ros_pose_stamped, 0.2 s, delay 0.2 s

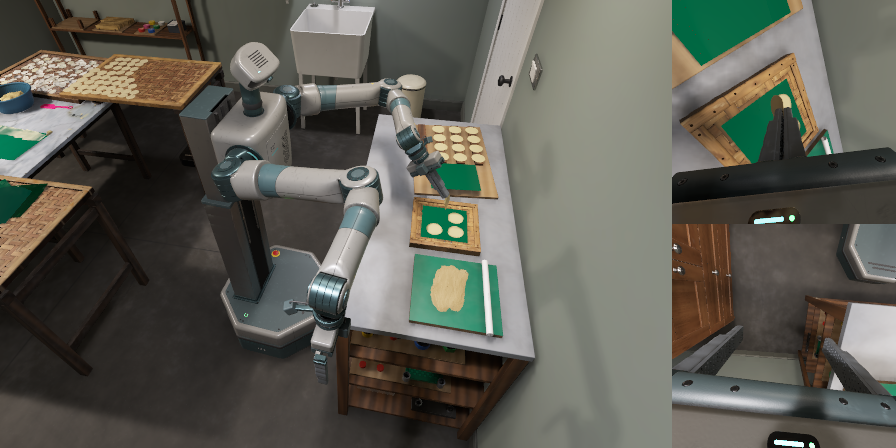R 496 -637 1049, 0 0 -100, 0 100 0, 128. L 726 117 967, 64 -16 -75, 73 -18 66, 2. Base. Camera 637 -1054 1971, -19 66 -72, 96 26 -1
right_pose: {position: {x: 0.4960, y: -0.6367, z: 1.0493}, orientation: {x: 0.000, y: -1.000, z: 0.000, w: 0.002}}
right_gripper: {position: 0.1280}
left_pose: {position: {x: 0.7260, y: 0.1172, z: 0.9666}, orientation: {x: 0.735, y: 0.579, z: 0.218, w: 0.278}}
left_gripper: {position: 0.0018}
base: {forward: 0.0000, left: 0.0000, turn_left: 0.000}

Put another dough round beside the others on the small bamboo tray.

right_pose: {position: {x: 0.4958, y: -0.6374, z: 1.0485}, orientation: {x: 0.000, y: -1.000, z: 0.000, w: 0.001}}
left_pose: {position: {x: 0.7032, y: 0.0815, z: 0.9299}, orientation: {x: 0.744, y: 0.564, z: 0.219, w: 0.283}}
left_gripper: {position: 0.0038}
